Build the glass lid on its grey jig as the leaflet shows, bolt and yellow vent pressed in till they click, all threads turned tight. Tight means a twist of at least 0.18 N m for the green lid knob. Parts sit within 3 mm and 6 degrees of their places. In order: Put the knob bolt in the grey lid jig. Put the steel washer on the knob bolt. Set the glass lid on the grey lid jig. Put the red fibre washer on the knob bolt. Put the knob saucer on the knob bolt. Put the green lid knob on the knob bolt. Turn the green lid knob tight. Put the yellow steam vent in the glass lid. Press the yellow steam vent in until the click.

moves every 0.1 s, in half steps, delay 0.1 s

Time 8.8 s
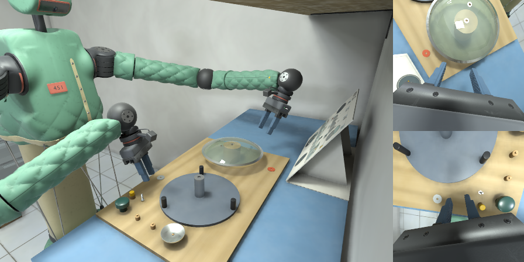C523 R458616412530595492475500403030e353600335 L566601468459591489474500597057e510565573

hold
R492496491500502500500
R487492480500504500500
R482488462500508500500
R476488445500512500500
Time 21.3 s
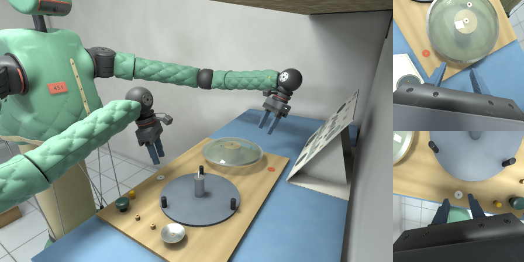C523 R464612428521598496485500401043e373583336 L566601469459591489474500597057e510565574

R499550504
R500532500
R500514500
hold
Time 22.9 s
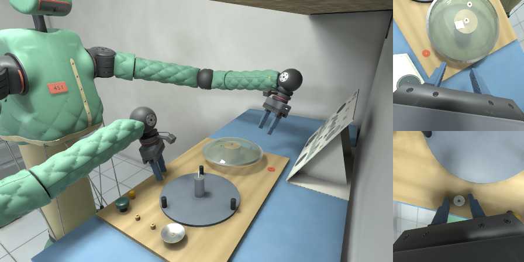C523 R465626428520598497486500401043e371590337 L566601469459591489474500597057e510565574

R500506500
R498500499
R498500499500500500460
R498500499500500500460
R498500499500500500460
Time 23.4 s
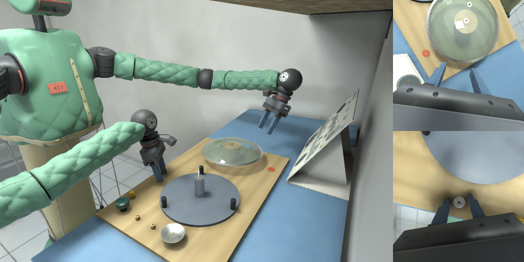C523 R466627428520598497487500401040e371590337 L566601469459591489474500597057e510565574

R498498499500500500471
hold
hold
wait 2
R496488499
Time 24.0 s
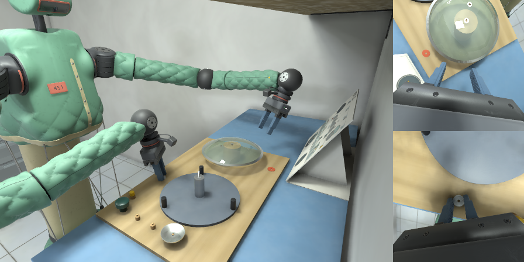C523 R466627428520598497487500401025e371590337 L566601469459591489475500597057e510565574

R496474499
R496450499
R496430501
R499414498
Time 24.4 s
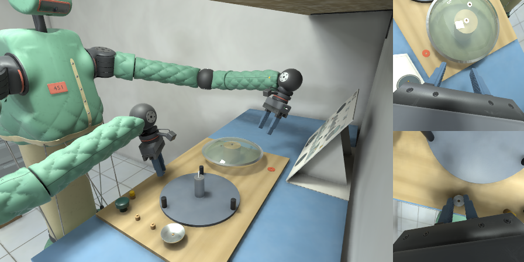C523 R465618428520598497487500401025e372586336 L566601469459591489475500597057e510565574

R504408493
R515414484
R529420473
R550434456
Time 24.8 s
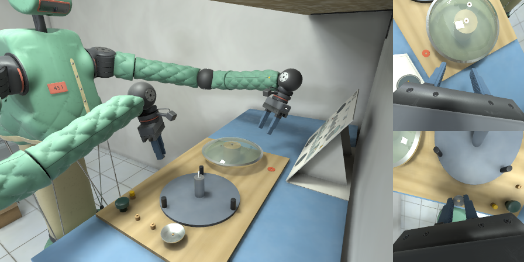C523 R469600425520598497487500401025e377577335 L566601469459591489474500597057e510565574

R568450444
R579470435
R586486431
R587496429
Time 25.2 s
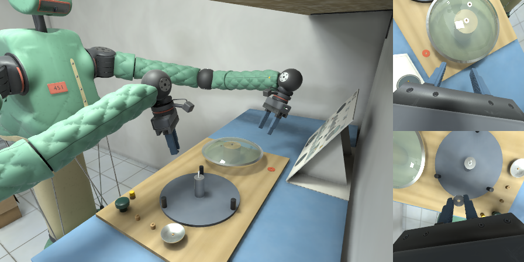C523 R485594412520598497487500401025e381571335 L566601469459591489475500597057e510565574

R579502435
R560518450
R536532469
R515534484
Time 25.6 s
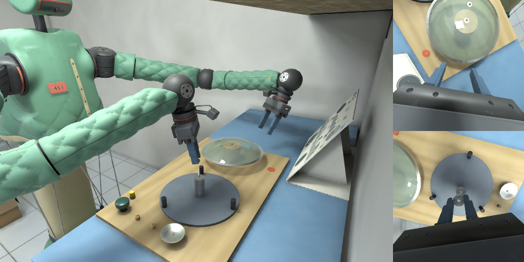C523 R499597401520598497487500401025e383571337 L566601469459591489475500597057e510565574

R504524495
R498512499
hold
hold
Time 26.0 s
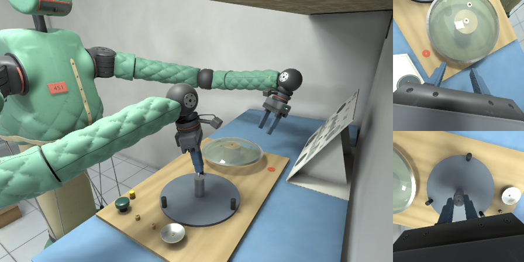C523 R500601400520598497487500401025e383573337 L566601469459591489474500597057e510565574

hold
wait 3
R498502501
R498506501
R498508501
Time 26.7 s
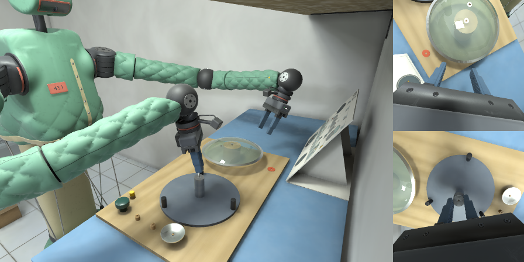C523 R500602400520598497487500401025e383573337 L566601469459591489475500597057e510565574

R496506499
R496506499
R496504499
R498500501
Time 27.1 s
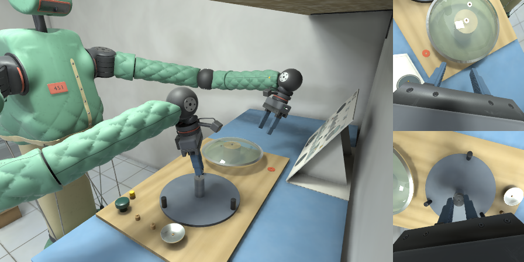C523 R500604400520598497487500401025e383574337 L566601469459591489475500597057e510565574

hold
hold
hold
R496508499
R496518499
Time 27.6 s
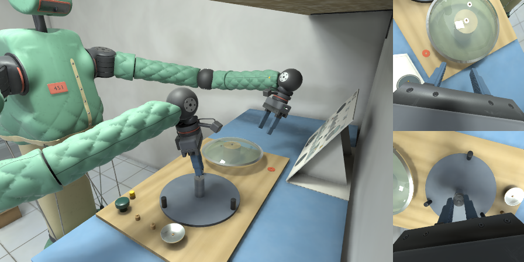C523 R500605401520598497487500401025e382574337 L566601469459591489475500597057e510565574

R498520499
R498514499
R498508499
R496502499500500500513
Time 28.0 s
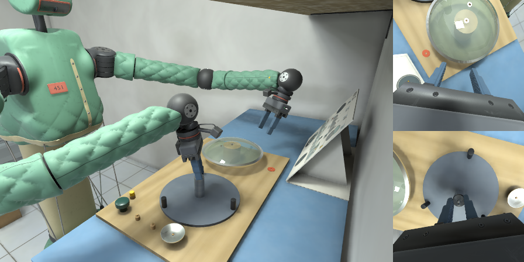C523 R500608401520598497487500401025e382576338 L566601469459591489475500597057e510565574

hold
hold
hold
hold
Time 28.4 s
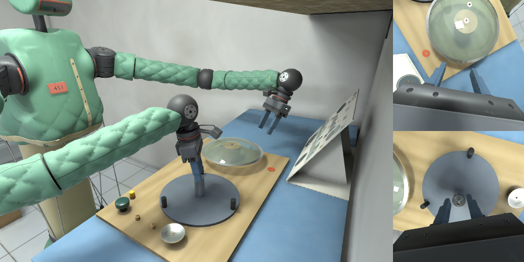C523 R500609400520598497487500401038e382576338 L566601469459591489474500597057e510565574

hold
R496484501 L496504499
R493472504 L496514499
R490462520501496496503 L494528500
R491464545500490494507 L494534500
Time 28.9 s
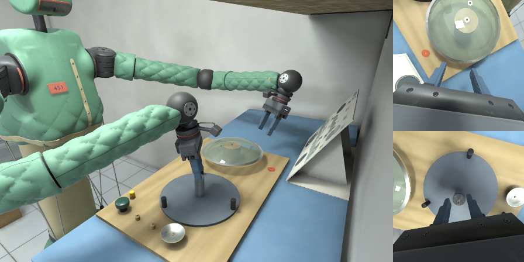C523 R499605401520598497487500401038e382575337 L566603468459591489475500597057e509567574

R496476580501482490500 L494530500
R500490610502474486504 L496520499
R500502623501472484500 L498508499
R499502627501472482505
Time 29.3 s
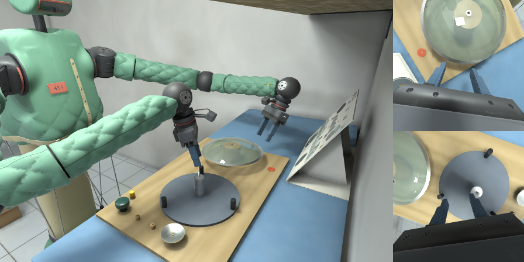C523 R499602419528596501501501400049e388576342 L565610469459591489475500597057e509569574

R499502627503472482500
R500504616502474484500 L496496499
R501518592502478486500
R503532561501486490500
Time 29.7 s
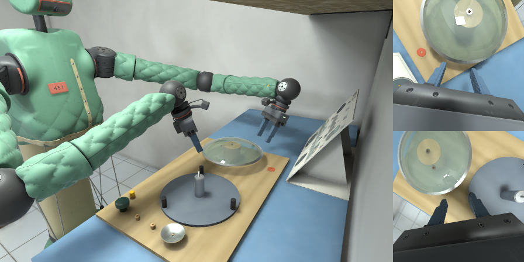C523 R499603445539592508520500402054e396581350 L565610469459591489475500597057e509569574

R504534530501492496500
R502528513501498498503e505514512
R502512501
R498502499
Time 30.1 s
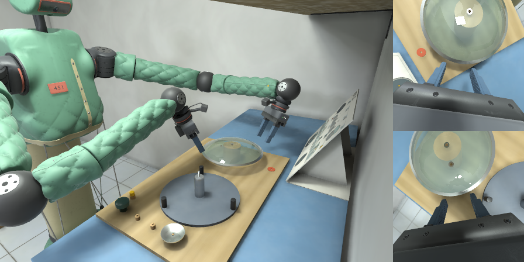C523 R501610451541591510525500403055e397584352 L566610468459591489475500597057e509569574

hold
hold
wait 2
R498496499
hold
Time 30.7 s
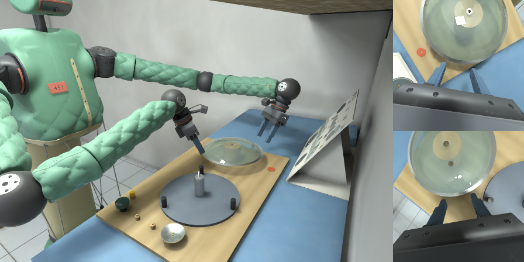C523 R501610451541590510525500403057e397584352 L565610469459591489475500597057e509569574

R498496499
hold
hold
R496496499
hold
hold
R498496499
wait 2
R498506499 L496506499
R500518500 L494516498
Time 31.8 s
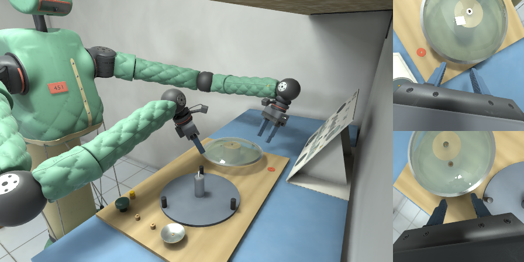C523 R501611450541590510525500403057e397584352 L565611468459591489475500597057e509569574

R499534502 L492532498
R501544502 L491544495
R501552502 L489552495
R504546501 L487548494
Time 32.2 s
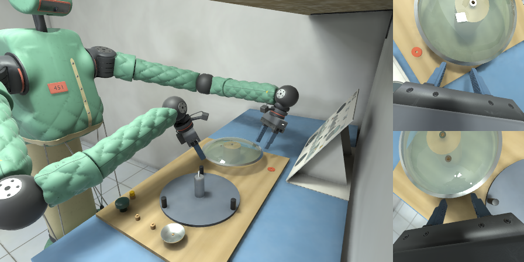C523 R502620451541591510525500403057e395589353 L564620468459591489474500597057e508573574

R510528503 L483528495
R513510504 L478508496
R511500505 L480498496
R507496504 L488496497
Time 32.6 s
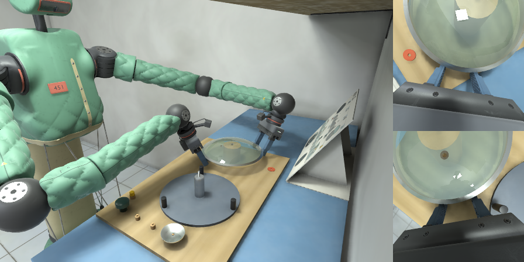C523 R504624452541591510525500403057e396591355 L561624467459591489474500597057e507575575

L490496497
hold
hold
R504484501 L488484497
R504468501 L488470497
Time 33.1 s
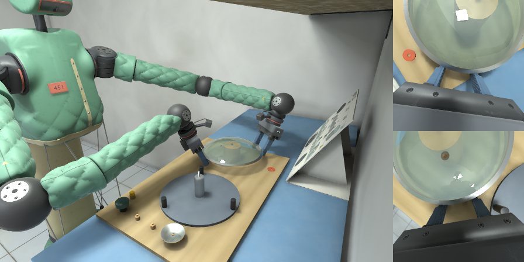C523 R504624452541591511526500403057e396590355 L561624467459591489474500597057e507575575

R504446501 L491448495
R504432501 L488434497
R502424499502500499500 L488426497
R502422494 L487424494
